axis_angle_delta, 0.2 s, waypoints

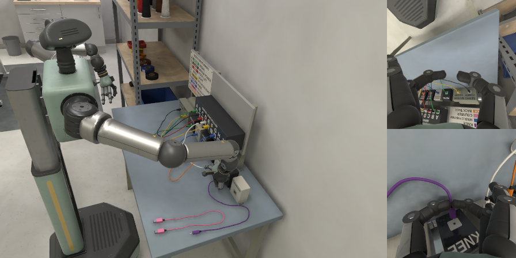R 628 -317 37, 3 40 -91, 6 91 41, 0, tips 0 -10 129, 23 77 145, 0 8 131, -23 77 145. L 266 441 154, 28 -27 -92, 52 85 -9, 18, tips 0 19 129, 23 -101 131, 0 -17 130, -23 -96 135. Base. Camera 99 -1102 1020, 36 73 -59, 92 -39 8

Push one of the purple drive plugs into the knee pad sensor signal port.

right position: 0.4 0.1 0.1; rotation: -0.25 0.97 0.00 0.6; thumb: 0.0 0.7 -0.4; index: 0.0 0.1 0.0; middle: 0.0 -1.1 -0.7; ring: 0.0 0.0 0.0
left position: 0.0 0.0 0.0; rotation: -0.63 -0.78 -0.05 0.1; thumb: 0.0 -0.1 -0.1; index: 0.0 -0.3 -0.3; middle: 0.0 0.0 0.0; ring: 0.0 -0.5 -0.4
base: 0.0 0.0 0.0
